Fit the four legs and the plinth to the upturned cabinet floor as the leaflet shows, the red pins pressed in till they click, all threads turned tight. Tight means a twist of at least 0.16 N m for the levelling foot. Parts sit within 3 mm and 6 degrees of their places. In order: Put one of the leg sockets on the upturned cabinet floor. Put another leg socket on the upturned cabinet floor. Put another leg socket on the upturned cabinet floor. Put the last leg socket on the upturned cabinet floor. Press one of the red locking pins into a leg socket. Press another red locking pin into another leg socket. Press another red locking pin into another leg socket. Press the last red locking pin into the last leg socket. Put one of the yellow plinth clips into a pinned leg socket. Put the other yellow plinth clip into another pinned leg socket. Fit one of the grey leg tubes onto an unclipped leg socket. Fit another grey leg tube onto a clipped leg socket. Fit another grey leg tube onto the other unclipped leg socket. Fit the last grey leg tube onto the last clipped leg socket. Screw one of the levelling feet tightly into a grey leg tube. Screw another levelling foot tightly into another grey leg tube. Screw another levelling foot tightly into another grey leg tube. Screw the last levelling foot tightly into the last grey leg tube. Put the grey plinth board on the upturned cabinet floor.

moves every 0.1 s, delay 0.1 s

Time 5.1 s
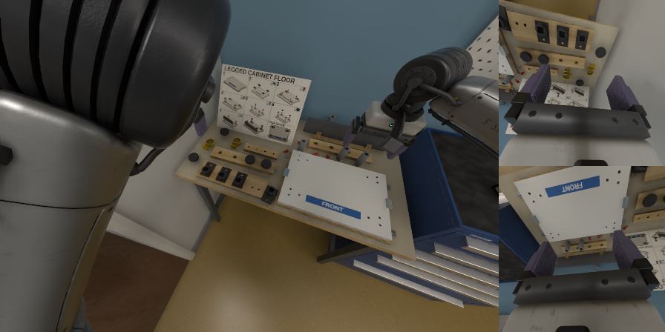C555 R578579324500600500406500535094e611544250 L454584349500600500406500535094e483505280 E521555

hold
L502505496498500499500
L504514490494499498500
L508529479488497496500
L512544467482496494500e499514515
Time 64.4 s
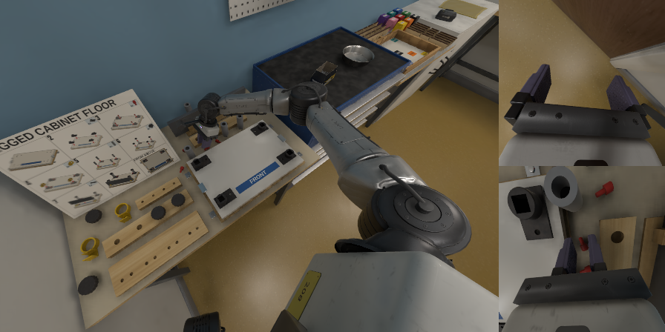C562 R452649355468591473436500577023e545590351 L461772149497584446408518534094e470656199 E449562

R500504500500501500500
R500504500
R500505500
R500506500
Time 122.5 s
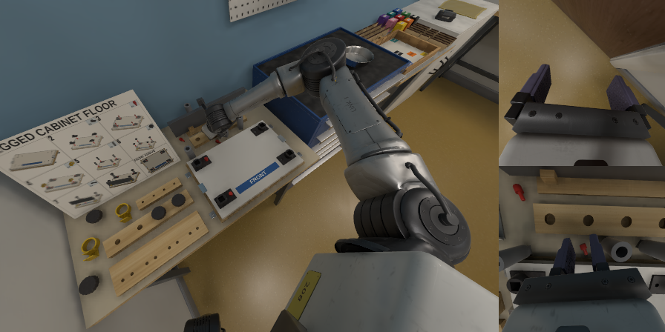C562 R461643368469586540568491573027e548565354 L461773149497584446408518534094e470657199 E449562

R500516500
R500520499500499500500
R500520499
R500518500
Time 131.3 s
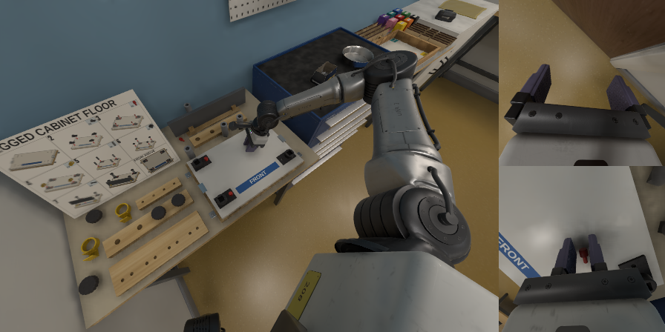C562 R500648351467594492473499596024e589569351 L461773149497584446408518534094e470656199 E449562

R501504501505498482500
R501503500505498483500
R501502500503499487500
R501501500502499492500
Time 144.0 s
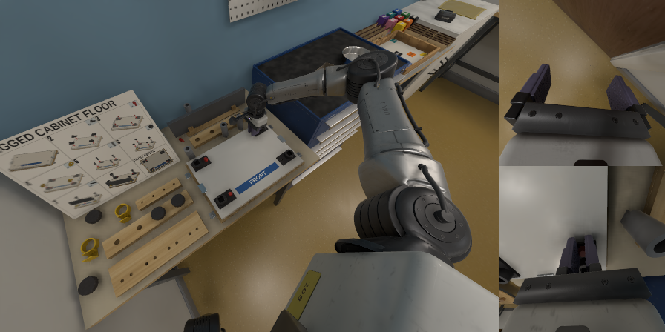C562 R506650373493600495441500580014e580571353 L461773149497584446408519534094e470657198 E449562

hold
hold
R500500500
hold
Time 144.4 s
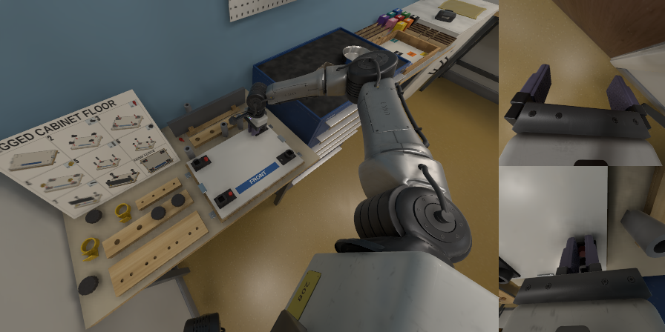C562 R506649373494600495441500580014e580571353 L461773149497584446408518534094e470656199 E449562

hold
hold
R500500500500500500510
R500500500500500500507
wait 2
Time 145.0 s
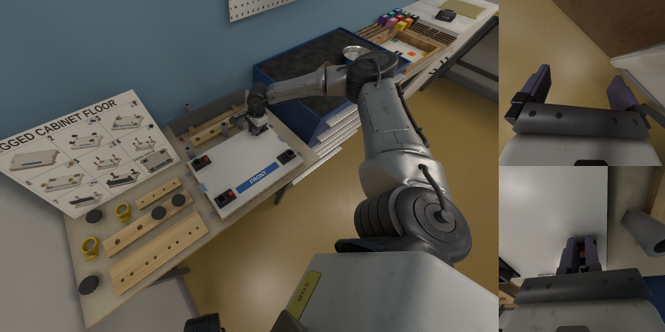C562 R506649373493600495441500580014e581571353 L461773149497584446408518534094e470656199 E449562

hold
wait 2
R500499500
R500496501500503500500
R501486505499511500500
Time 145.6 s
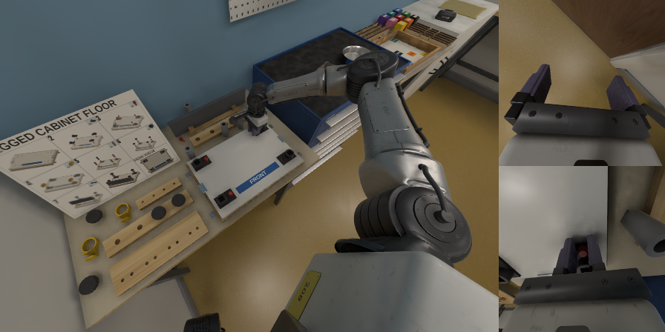C562 R506649373493600495441500581021e581571353 L461773149497584446408518534094e470656199 E449562

R503479510498519500500
R506481516498529500500
R507488520497537499500
R507493521497540499500
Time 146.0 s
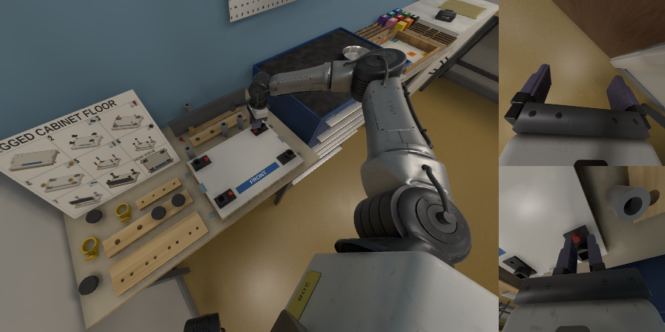C562 R508642378492600495471502596021e583569352 L461773149497584446408518534094e470656199 E449562

R506494521497540499500
R507494521497541499500e498496499
R507494522497541499500
R507493522497541499500
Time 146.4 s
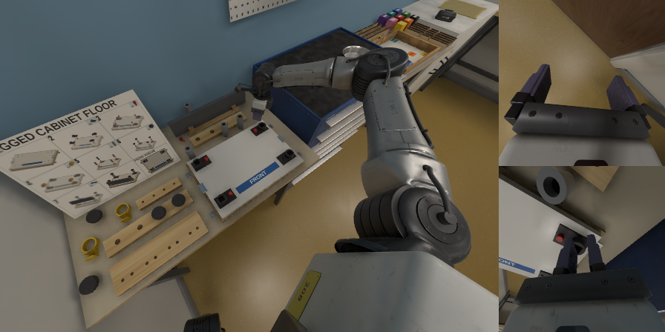C562 R511639387490599495530507595021e584569352 L461773149497584446408519534094e470656199 E449562

R507494522497541499500
R507493521497540499500
R507493521497540499500
R507494521497539499500
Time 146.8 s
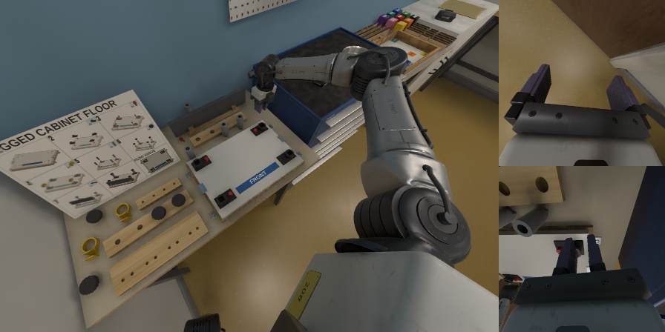C562 R514637397489599497579510561021e583568352 L461773149497584446408518534094e470657198 E449562

R506495519497535499500e494496500
R504496513498525499500
R502497508499515499500
R501499504500507500500
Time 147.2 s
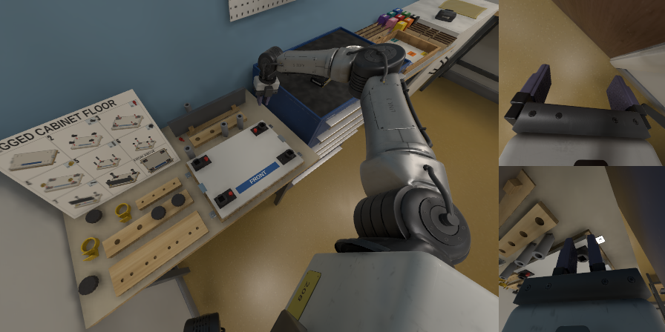C562 R516634403489599498597511520021e581567353 L461773149497584447408518534094e470656199 E449562

hold
hold
hold
B500500501
B499501509
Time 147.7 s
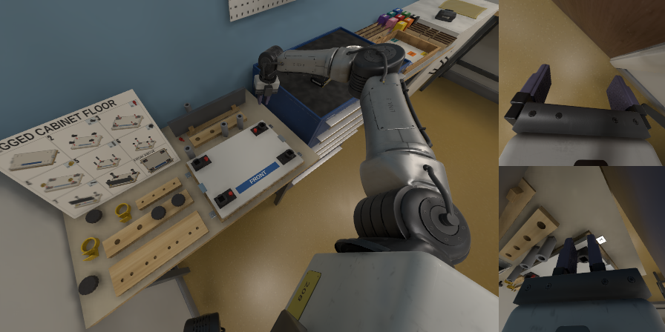C562 R516634404489599498598511517021e581567353 L461773149497584446408518534094e470656199 E449562

B496502522
B492502537
R500501498 B490502550
B488504561
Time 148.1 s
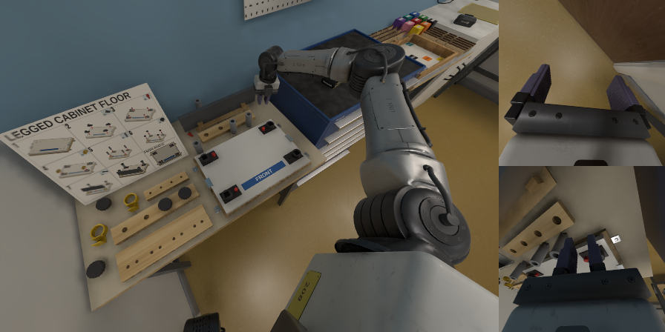C562 R507628404489599498598511519021e575561353 L456766148498584446407518532094e465650199 E449562

B487505569
B486506573
B487507574
B487507572
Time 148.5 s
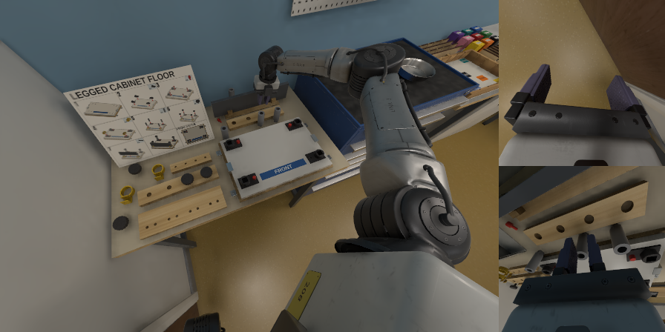C562 R509634401489599498597511521021e579566352 L463772144499584446407518531094e470656197 E449562

B489507566
B491507557
B493506546
B495504532
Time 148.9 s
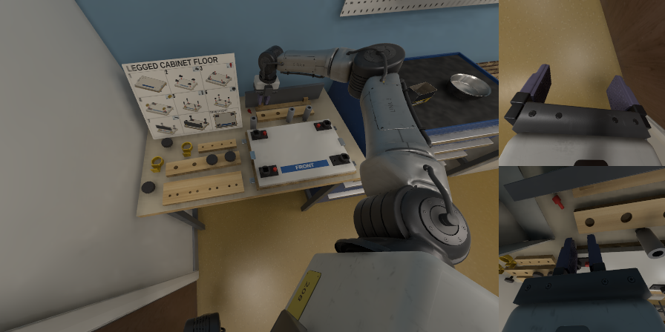C562 R510629399489599498598511518021e578561349 L458767144498584446407518533094e467651195 E449562

B497502517
hold
hold
hold
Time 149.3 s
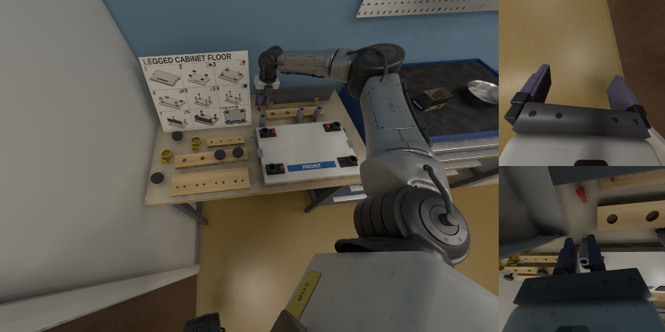C562 R518631399489599498598511517021e582564347 L462770144497584446408518534094e471654194 E449562

hold
hold
hold
hold
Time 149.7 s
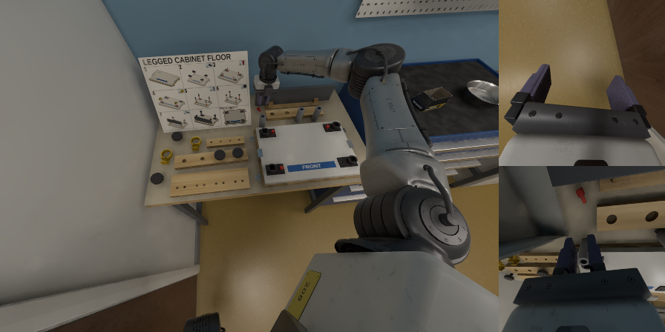C562 R509632400489599498598511517021e574564349 L455770145497584446408519534094e464654195 E449562

hold
R499505500
R497509499
R496511499
R496510500
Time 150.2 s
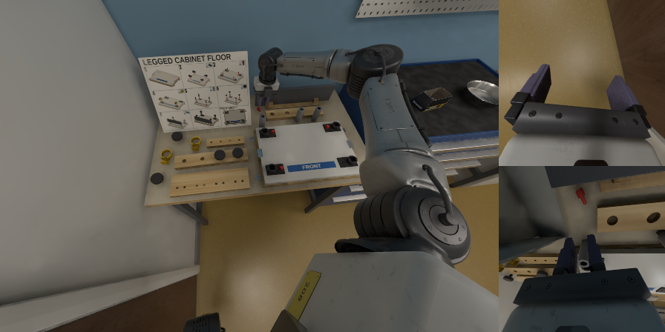C562 R508634400489599498598511517021e572565349 L455770145497584446408518534094e464654195 E449562

R498506500
R500502500
hold
R500500500
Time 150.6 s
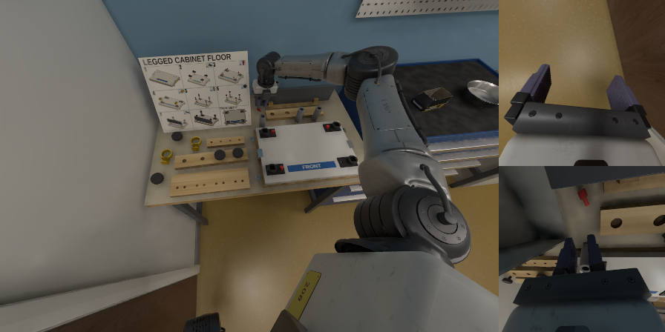C562 R507636400489599498598511517021e572566350 L455770145497584446408518534094e464654195 E449562

R499500500500500499508
R499503504
R499506509500500500500
R499511515
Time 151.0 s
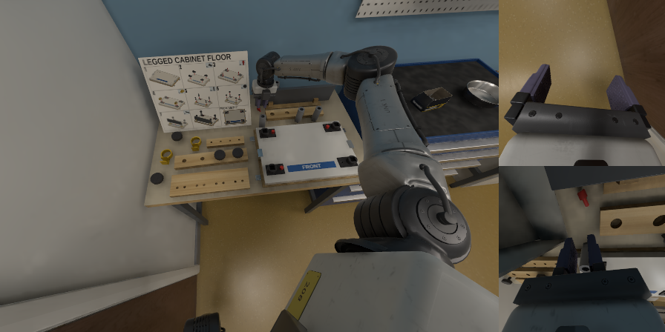C562 R507637400490599498598510517021e570566350 L455770145497584446408518534094e464654195 E449562

R498515520
R498516520
R498514515
R499512509
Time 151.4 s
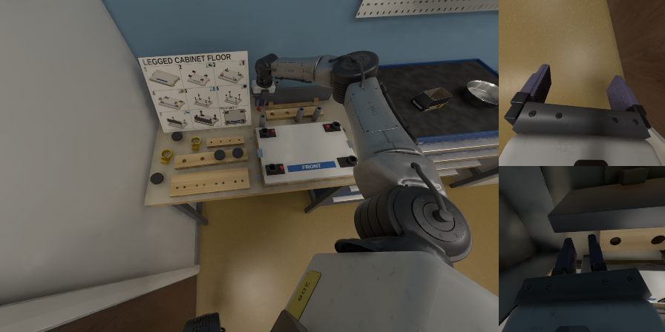C562 R506642408490599498598511517028e563570351 L454770145497584446408518534094e464654195 E449562

R500512504
R500514501
R501516500
R500516499
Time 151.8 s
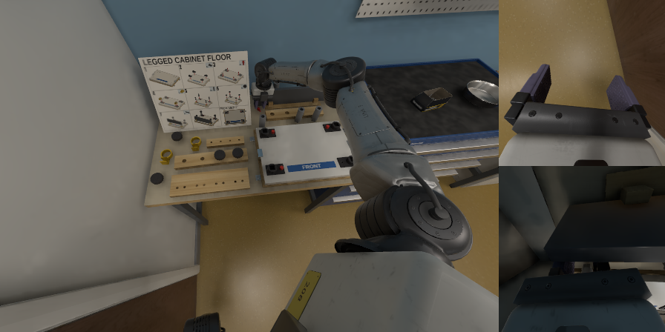C562 R506648410490599498598510517029e558574351 L455770145497584446408518534094e464654195 E449562

R500516499
R500512500
R500507501
hold
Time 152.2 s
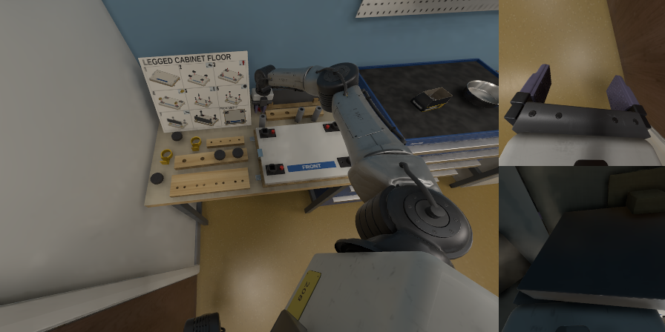C562 R506654410490599498598510517029e557577351 L455770145497584446408518534094e464654195 E449562

R500500500
hold
hold
R500500500500500500497
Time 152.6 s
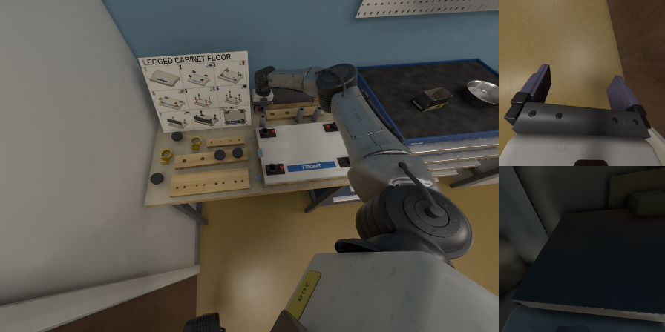C562 R506655410490599498598510517029e556578350 L455770145497584446408518534094e464654195 E449562

R500500500500500500496
hold
hold
R500500500500500500497
hold
